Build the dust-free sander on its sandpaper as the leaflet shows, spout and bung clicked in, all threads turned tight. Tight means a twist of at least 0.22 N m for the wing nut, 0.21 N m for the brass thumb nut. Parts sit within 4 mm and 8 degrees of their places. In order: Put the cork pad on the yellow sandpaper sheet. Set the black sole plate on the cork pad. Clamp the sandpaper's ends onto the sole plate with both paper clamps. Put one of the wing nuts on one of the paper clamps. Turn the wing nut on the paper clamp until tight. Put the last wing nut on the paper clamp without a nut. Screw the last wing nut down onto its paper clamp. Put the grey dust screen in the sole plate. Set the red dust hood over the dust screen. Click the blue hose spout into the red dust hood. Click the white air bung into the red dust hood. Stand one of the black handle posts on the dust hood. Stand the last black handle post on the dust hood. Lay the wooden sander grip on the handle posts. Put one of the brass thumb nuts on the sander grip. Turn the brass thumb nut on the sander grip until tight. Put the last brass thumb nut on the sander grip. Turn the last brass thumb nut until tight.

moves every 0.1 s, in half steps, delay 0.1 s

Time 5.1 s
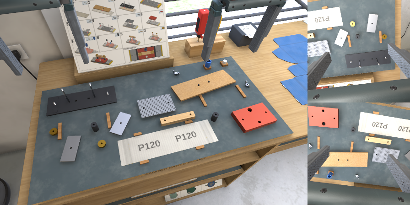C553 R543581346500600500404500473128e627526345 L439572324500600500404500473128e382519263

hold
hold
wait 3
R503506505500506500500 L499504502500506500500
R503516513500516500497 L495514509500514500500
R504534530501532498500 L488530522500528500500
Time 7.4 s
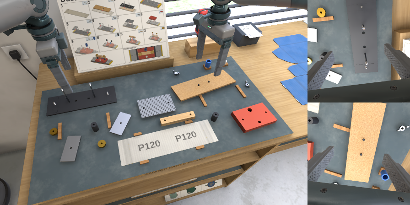C553 R547627386504600491460510591110e619549351 L418622362501600499471501596109e388548282

hold
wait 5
R501496496 L501496496
hold
hold
hold
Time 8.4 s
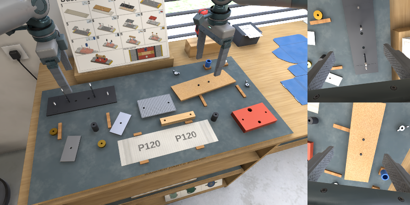C553 R547626386503600491460509591110e619549351 L418623363500600500474500597109e388549283

R502508499 L502510501
R504524501 L502528501
R507550504 L505562505
R509574505 L504590507
R513590506 L506610510e519556520
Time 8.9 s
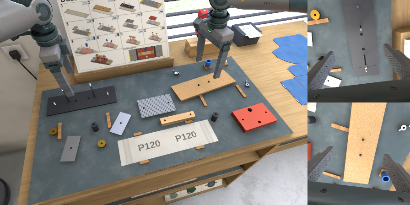C553 R547632386503600491460509591110e619551351 L418629363500600500474500597109e388551283

R512594508 L506612510e523556523
R511576505 L506590508
R508554500 L503564503
R504526499 L503530503
L502512499
